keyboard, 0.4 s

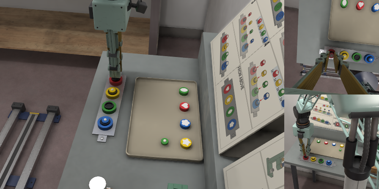R -63 573 705, 0 100 -1, -10 -1 -100, 18. Camera 635, 2 70 72, 100 -3 0

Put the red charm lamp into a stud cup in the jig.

> a1 f2 w1 x18
